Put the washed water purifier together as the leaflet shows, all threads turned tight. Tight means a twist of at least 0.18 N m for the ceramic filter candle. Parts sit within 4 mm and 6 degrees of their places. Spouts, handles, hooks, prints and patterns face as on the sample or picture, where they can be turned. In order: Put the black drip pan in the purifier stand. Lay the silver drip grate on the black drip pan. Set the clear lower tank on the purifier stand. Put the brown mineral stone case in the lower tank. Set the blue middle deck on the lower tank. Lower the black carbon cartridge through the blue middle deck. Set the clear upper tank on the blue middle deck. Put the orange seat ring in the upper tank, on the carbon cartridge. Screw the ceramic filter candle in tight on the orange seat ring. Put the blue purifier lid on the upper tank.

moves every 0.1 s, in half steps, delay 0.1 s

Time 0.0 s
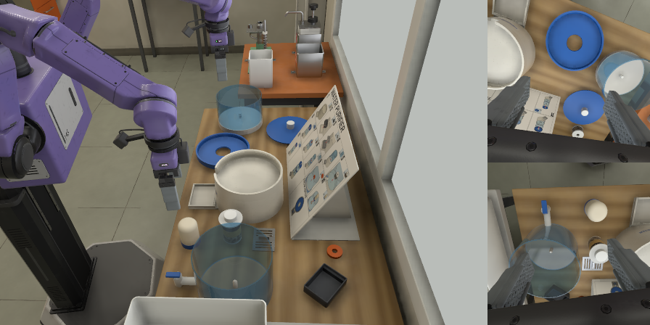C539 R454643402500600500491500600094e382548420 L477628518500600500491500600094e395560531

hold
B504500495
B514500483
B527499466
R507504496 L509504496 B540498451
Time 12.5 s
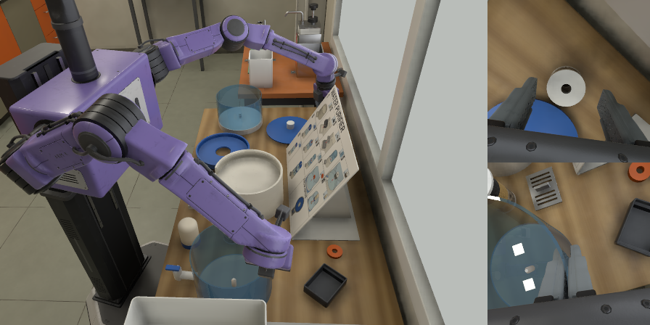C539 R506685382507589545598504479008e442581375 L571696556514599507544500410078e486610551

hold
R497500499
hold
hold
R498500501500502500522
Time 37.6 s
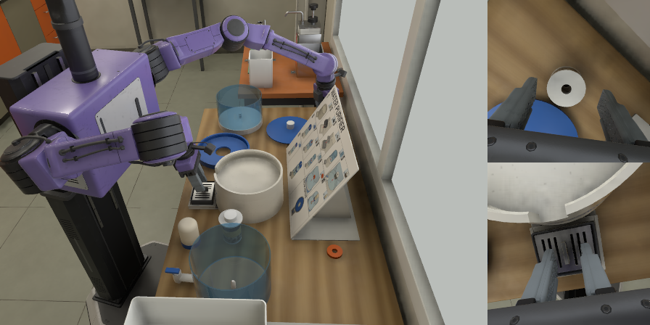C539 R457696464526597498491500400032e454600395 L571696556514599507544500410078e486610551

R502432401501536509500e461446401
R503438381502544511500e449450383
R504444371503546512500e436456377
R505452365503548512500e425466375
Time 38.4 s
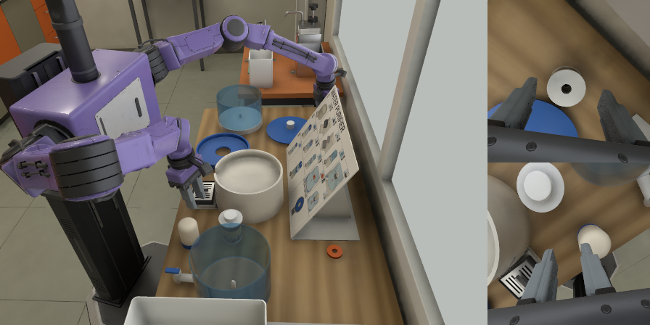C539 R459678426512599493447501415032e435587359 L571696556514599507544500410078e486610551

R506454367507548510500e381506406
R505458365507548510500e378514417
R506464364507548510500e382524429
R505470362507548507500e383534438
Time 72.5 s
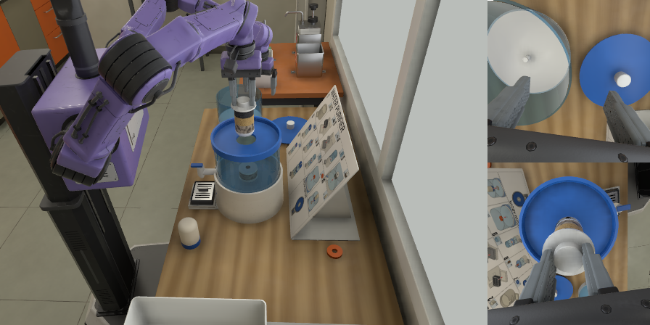C539 R494624463500600500400500507035e453563389 L508673566500600500595500467094e432585583

hold
hold
hold
R500514500 L499524498500500500460
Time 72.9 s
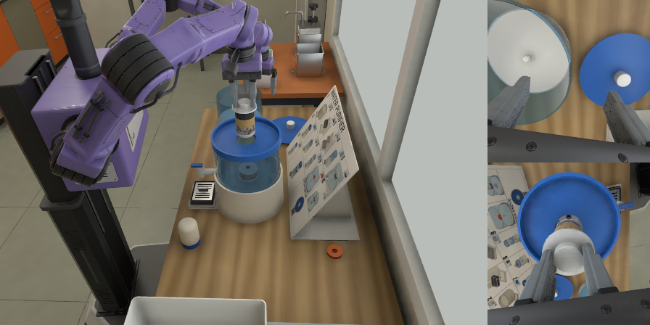C539 R494625463500600500400500507035e454563390 L508672565500600500595500467094e432585583

R499532498 L499550498500500500460
R499546498 L499578498500500500460
R500550500 L500590500500500500478
R502560499 L500588500
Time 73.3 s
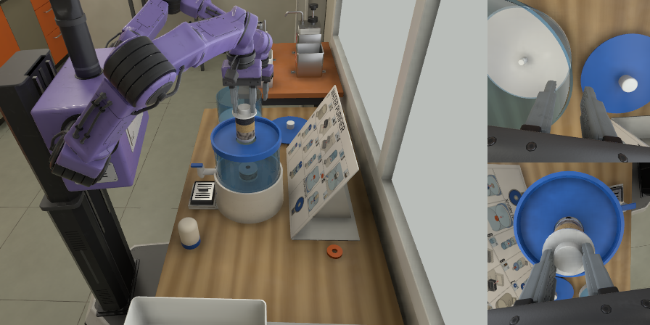C539 R494630463501600500400501507035e455564390 L507681565500600500594500467032e434587583

R500570500 L500574500
R499578498 L500548500
R497578499e527526501
R499568498 Le501510504
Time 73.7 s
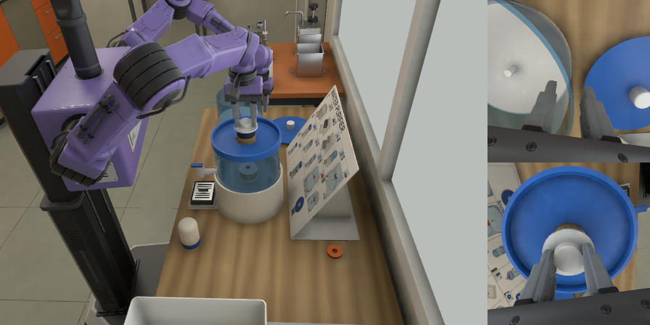C539 R494642463500600500400500507035e457567390 L508692565500600500594500467032e439592582

R498552501
R500530500
hold
hold
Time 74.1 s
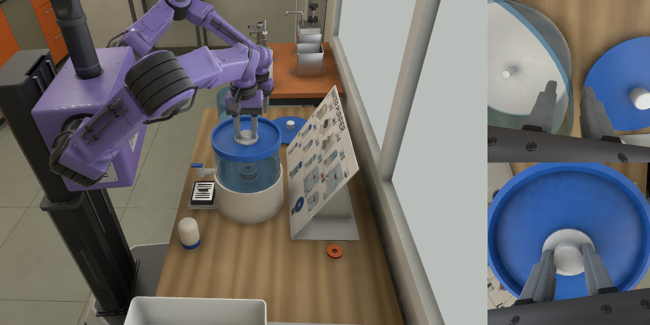C539 R494651463500600500400500507035e461570390 L508693565500600500595500467032e439593583

hold
R499500498500500500529 L499500498500500500468
hold
hold
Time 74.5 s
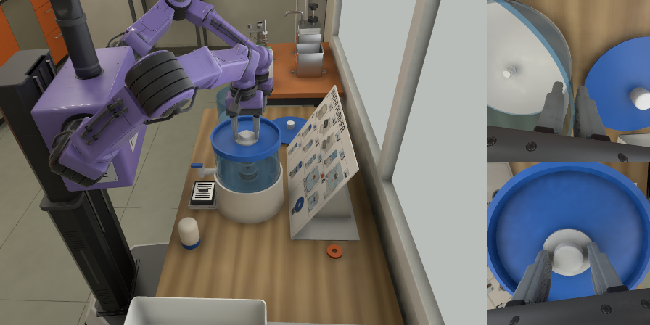C539 R494651463501600500400501507061e461570390 L508693565500600500595500467006e439593583

hold
R500496500 L500496500
R500476500 L499474498
R502452499 L501446494
R507436488 L498412479
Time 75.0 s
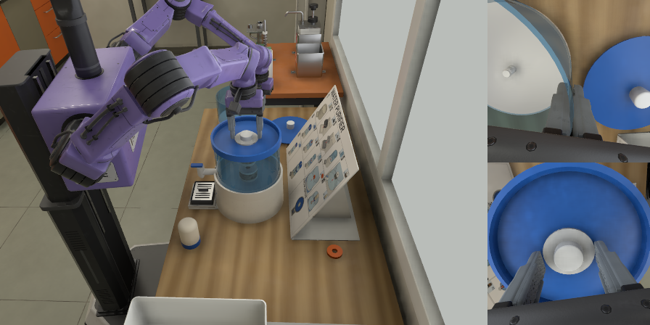C539 R494649463500600500400500507064e461570390 L508691565500600500595499467006e438593583

R513432477 L497388459
R530446451 L497380437
R548464430e492508455 L498382420e489444472
R562488409e499522443 L498390410
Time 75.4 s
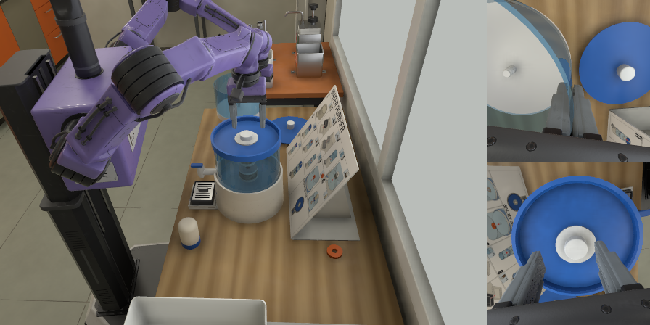C539 R497639459501600500400501507064e457567387 L507674558501600500595499468006e435585582

R573506397e504532440 L498394403
R576522390e506538441 L499396400
R575532388 L498398398
R572540388 L498398398
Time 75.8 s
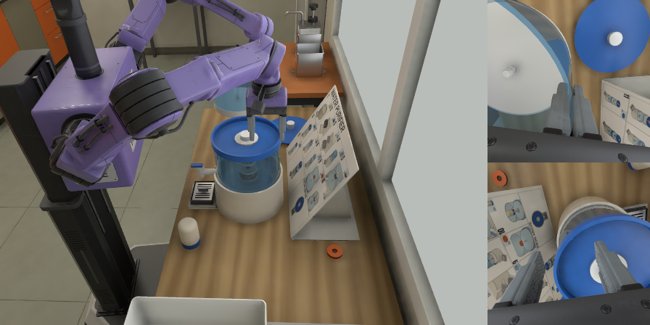C539 R511640440500600500400500507064e458573375 L507655541501600500595499468006e434574574

R571546389 L499396400
R564558393504500499500 L500394402
R560568398509500499500e504560445 L501394403
R557580405512500500500e505568446 L500396402
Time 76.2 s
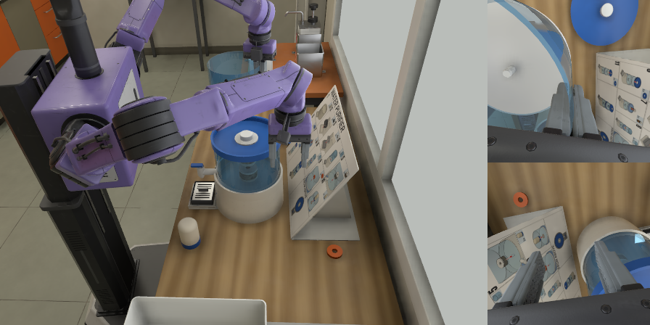C539 R521648424500600502400500507064e459579369 L507640527500600500595500468006e434567566

R556588410513500498500 L502400398
R558592417513500498500 L504414390
R562594423512500497500 L507430383
R567596434512500497500 L510452374
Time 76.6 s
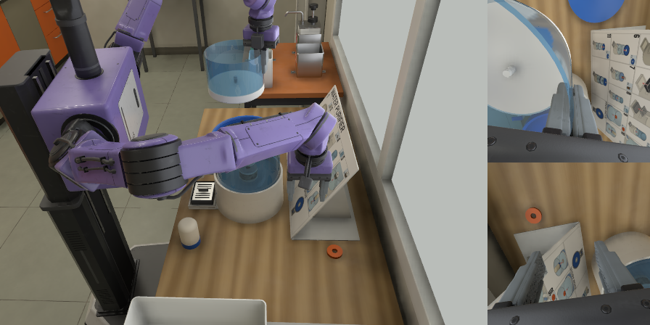C539 R531662410500600510400499507064e460590362 L508624510500600500595500468006e436561554

R570600447513500498500 L513468367e540496404
R576604469511500498500 L517480362e545506401
R575606491508500497500 L519488361
R568610515 L519494361
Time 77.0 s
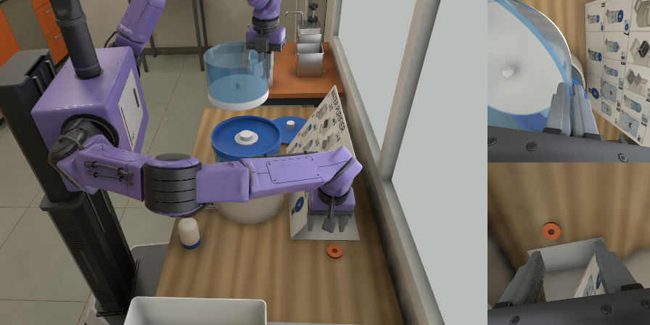C539 R543679401500599516400499507064e465601363 L510618488500600500595500468006e441559539

R555612529 L516500365
R535604527 L515506370
R520588520e521560539 L514514383
R508556512 L512522413
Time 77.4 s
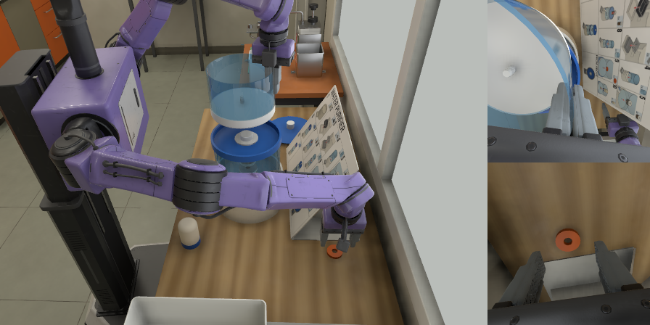C539 R551697404501598517400500507064e474613374 L514619465500600500595500468006e448563521

L506528448
R501506504 L503520479
L499510496
hold
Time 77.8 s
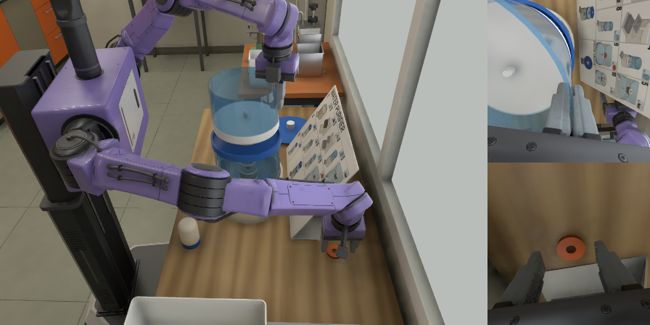C539 R552702405501598517400500507064e475618376 L515623456501600500595499467006e451568511

hold
L500498500502500503500
hold
hold
